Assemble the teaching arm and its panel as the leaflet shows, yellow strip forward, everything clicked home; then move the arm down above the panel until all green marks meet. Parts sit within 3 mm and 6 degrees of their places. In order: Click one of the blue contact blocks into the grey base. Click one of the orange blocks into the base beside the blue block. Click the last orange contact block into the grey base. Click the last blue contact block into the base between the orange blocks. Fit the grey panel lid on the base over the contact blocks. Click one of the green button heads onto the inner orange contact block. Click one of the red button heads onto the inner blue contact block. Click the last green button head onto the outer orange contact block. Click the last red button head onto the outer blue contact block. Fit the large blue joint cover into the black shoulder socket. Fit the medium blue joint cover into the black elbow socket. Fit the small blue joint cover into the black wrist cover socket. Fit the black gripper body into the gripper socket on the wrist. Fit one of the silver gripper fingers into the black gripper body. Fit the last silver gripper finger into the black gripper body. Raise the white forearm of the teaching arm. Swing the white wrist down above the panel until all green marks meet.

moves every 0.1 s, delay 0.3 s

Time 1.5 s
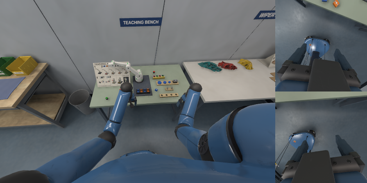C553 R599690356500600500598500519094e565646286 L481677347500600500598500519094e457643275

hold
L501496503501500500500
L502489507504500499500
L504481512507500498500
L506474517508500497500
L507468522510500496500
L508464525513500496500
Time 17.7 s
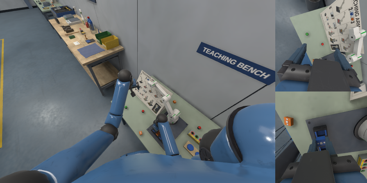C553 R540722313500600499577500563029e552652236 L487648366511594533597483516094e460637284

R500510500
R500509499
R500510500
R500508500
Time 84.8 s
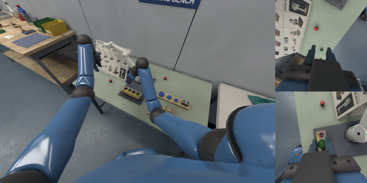C553 R479637380456586525548499587027e528634307 L422624400498598517475516405038e432597318

hold
hold
hold
hold
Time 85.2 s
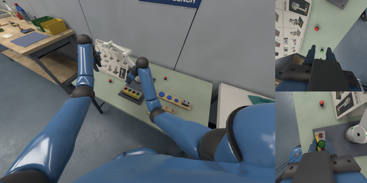C553 R479637380456587524548500588027e528634306 L422625400498599517475516405038e432597316

R500507500
R500514498
R500519497
R500522498
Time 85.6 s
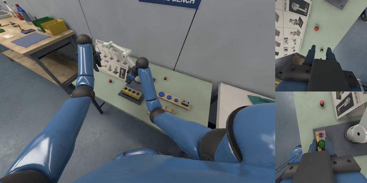C553 R479639380457587524548500587027e529635305 L422625400498599517475516405038e433597316

R500520498
R500515499
R500508499
hold
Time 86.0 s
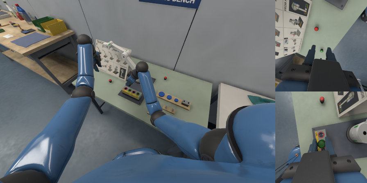C553 R479647379456587524548500588027e530638301 L422625400498599517475516405038e432597317

hold
R501507499499500500500
R501515499
R501517499
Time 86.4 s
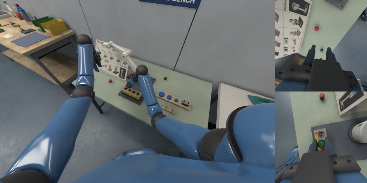C553 R479650379456587524548500587027e530639300 L422625400498599517475516405038e432597316

R501516499
R500513499
R500511499
R500511499
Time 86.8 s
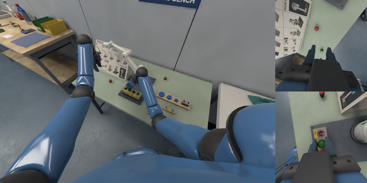C553 R480657378456587524548500588027e532640297 L422625400498599517475516405038e432597316

R500511499
R500506499
hold
hold
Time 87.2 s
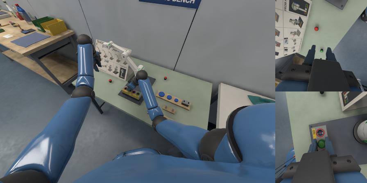C553 R480661378456587524549500587027e532642296 L422625400498599517475516405038e433597317

R500504500
R499506500
R499508500
R498509500
hold
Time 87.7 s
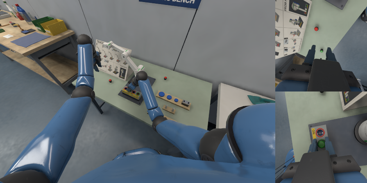C553 R479662379456587524549500587027e532642296 L422624400498599517475516405038e432597317

hold
R499505500
R500502499
R501499499
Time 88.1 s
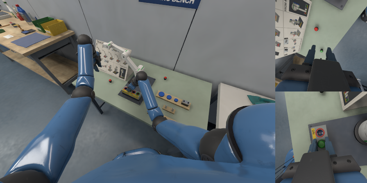C553 R479662379456587525548500587027e532642297 L422624400498598517475516405038e432597317

R501496498
hold
hold
hold
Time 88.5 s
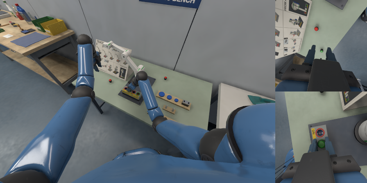C553 R480662378456587524549500587027e532642295 L422625400498599517475516405038e433597316

R501496499499500500510
R501496499499500500509
hold
hold
R502495498
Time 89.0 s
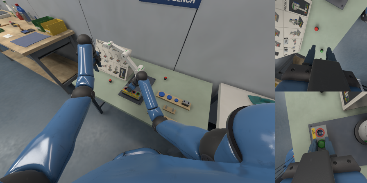C553 R480662378457587524549500587037e532642296 L422625400498599517475516405038e433597316

R506488497
R509484496
R509483496
R511486498500502500500
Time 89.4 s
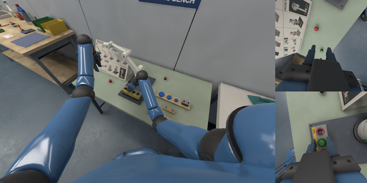C553 R481658378456587524548501587036e533641296 L422625400498599517475516405038e432597316

R513492503500506500500
R519498509500510499511
R526501515499513499500
R533502519499515500500
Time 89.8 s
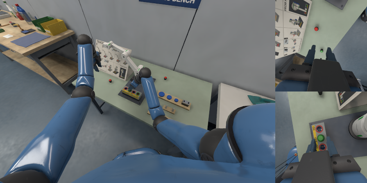C553 R486653377457587526552500585036e534641297 L422625400498599517475516405038e432597317

R537503522500517500500
R540505523501518500500
R541505524501517500500
R542506525500517500500
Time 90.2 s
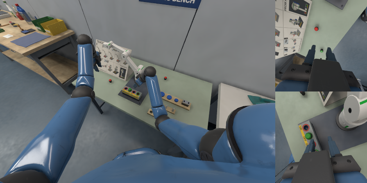C553 R500654385465587534570501571047e538641298 L422625400498599517475516405038e432597316

R542507525500518499500
R542507524500518499500
R543506524500517500500
R543507524501517500500
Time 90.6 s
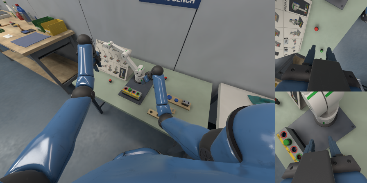C553 R521657398477587543589501546047e543640301 L422625400498599517475516405038e432597317

R543507523501518499500
R542507523500518499500
R542508523500517500500
R541508522501517500500
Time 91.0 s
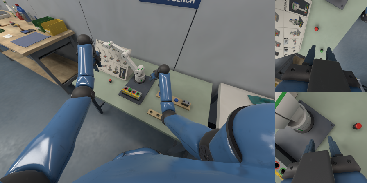C553 R540660409490587548598500521047e547638305 L422625400498599517475516405038e432597317

R540508521501518499500
R537508520501517499500
R532508518501515500500
R524507513500512500500
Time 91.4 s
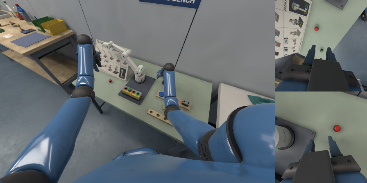C553 R556664418501587549600500497047e552633312 L422625400498599517475516405038e432597316

R516506509500509500500
R509504505501506500500
hold
hold
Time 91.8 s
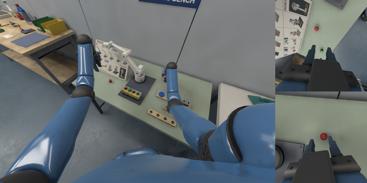C553 R568668424511587548597501477047e555628317 L422625400498599517475516405038e432597316

R499499500
hold
R500503502500500499500
R501508505
R502510507
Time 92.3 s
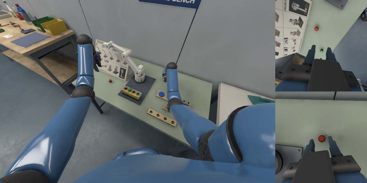C553 R569668425511587549597501476047e555627317 L422625400498599517475516405038e432597317

R502511506
R502510505
R502509505
R501506504
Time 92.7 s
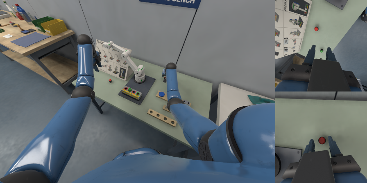C553 R569672427512587548597500476047e555625319 L422625400498599517475516405038e432597316

R500502501
hold
hold
R500499500500500500460
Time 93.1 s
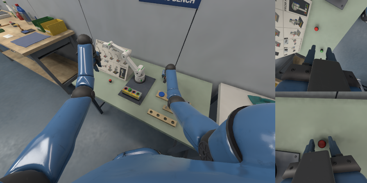C553 R570675429512587548597500476047e555624321 L422625400498599517475516405038e432597316

R500500500500500500460
R500500500500500500460
hold
R500499500500500500467
hold
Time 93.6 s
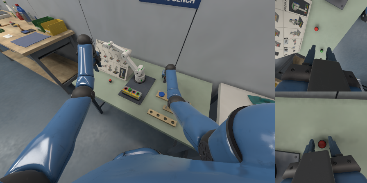C553 R570675429512587548597500476028e555624321 L422625400498599517475516405038e432597316

R500494500
R500486500
R500479500
R500477499
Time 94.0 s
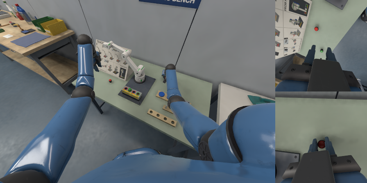C553 R570673429512587548597500476027e555623321 L422625400498599517475516405038e432597316

R496480497500498500500
R489485494500495500500
R480488488500491500500
R470487482499487500500
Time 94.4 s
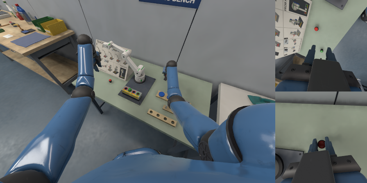C553 R569665429511587549597500478027e555624321 L422625400498599517475516405038e432597317

R462487477499485500500
R457488474500485500500
R455490472500485500500
R455491471499485500500
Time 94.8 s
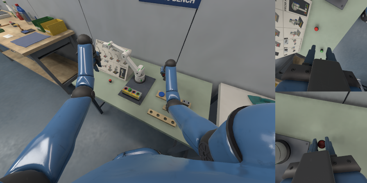C553 R556659421503587550600500496027e552630315 L422625400498599517475516405038e432597316

R456492471499485500500
R455492471500485500500
R455491471500485501500
R456491470499485501500
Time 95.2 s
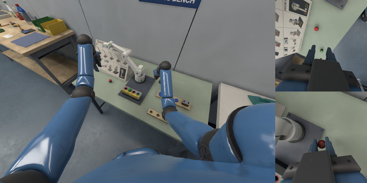C553 R537655408492587549598499518027e546636307 L422625400498599517475516405038e432597317

R456492470499485500500
R456493470500485500500
R456493469500485501500
R456494468499484501500
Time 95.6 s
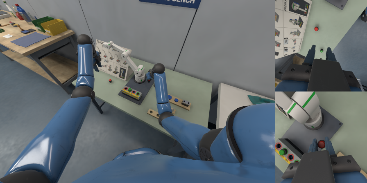C553 R517651395481587546592499540027e541640300 L422625400498599517475516405038e432597317

R459495470500484500500
R463498473500485500500
R471501478499487501500
R481502486500490501500
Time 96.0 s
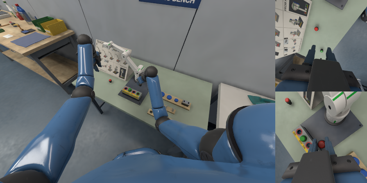C553 R496648380469587539578499563027e536643295 L422625400498599517475516405038e432597317

R490502492500494500500
R496501497
hold
hold
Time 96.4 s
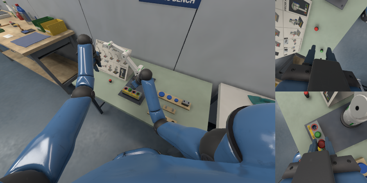C553 R489649374464587535569500572027e534644293 L422625400498599517475516405038e432597317

hold
R500506500
R500512499500500501500
R501515499
R501515500
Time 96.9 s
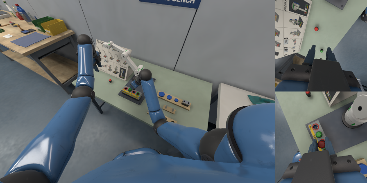C553 R488650374464587535569500572027e534644292 L422625400498599517475516405038e432597317

R500512500
R500510499
R500509499
R500509500
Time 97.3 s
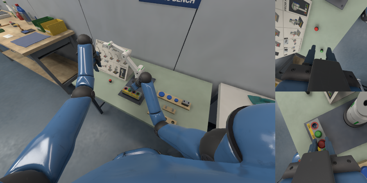C553 R489656374463586534569500572027e535645289 L422625400498599517475516405038e432597317

R500509500
R500508499
hold
R500502499500500500500
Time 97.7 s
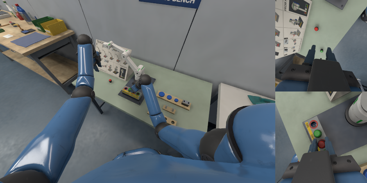C553 R488661374463586534569500572027e536646287 L422625400498599517475516405038e432597317

hold
hold
R500504500
R499506501
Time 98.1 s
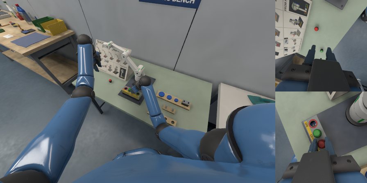C553 R488662374463586535569500572027e536646287 L422625400498599517475516405038e432597317

R499508501
R499509501
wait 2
R499506501
R500502500
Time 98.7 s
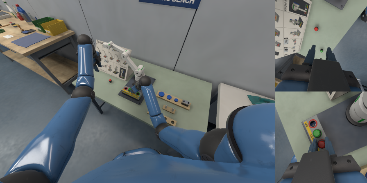C553 R488662375463586535569500572027e536647288 L422624400498598517475516405038e432597317

R500499499
R501497499
R501496499
hold
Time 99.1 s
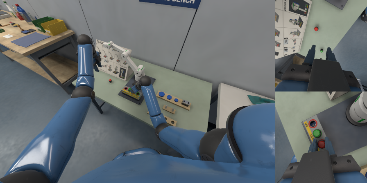C553 R489662374463586535569500572027e536646286 L422625400498599517475516405038e433597316

hold
R501496499500500500510
R501496499500500500509
hold
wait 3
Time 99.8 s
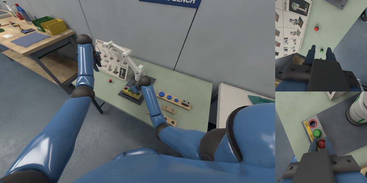C553 R489662374463586535569500572031e536646287 L422625400498599517475516405038e433597316

R502497497 L497501499501498500500
R505489494 L492503498501495499500
R507479493500500501500 L486506497502492498500
R507472494501500501500 L480508495504488498500
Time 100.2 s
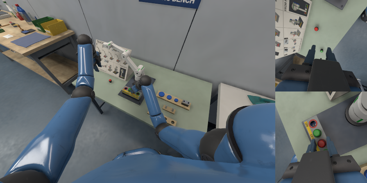C553 R489660374463586535569500572036e536646287 L421625400498598518476517404038e432598316

R503465499503500501500 L475510493504485497509
R498457506505501503500 L473511493505484496500
R495453511505501504500 L472511493505483497500
R494455511505501503500 L472512493505483497500
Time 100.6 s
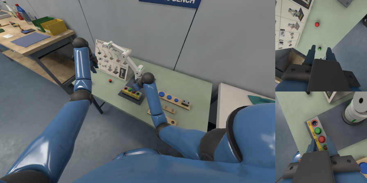C553 R491645372462584538569499572036e536645290 L411629397498597523497523403038e428603313

R494461509504501502500 L472511493505483497500
R496471506503500502500 L472511491505483497500
R498482504502500502500 L472511491506483497500
L472511491505483497500
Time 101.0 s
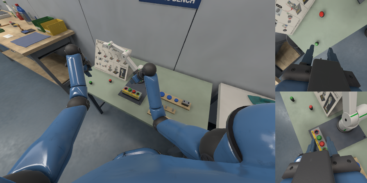C553 R489629376459580544571498571036e532640299 L400633394496596529521529406047e422610308

L472511491505483497500
R500500500 L472511491505483497500
L471511491505483497500
L471511491506484497500
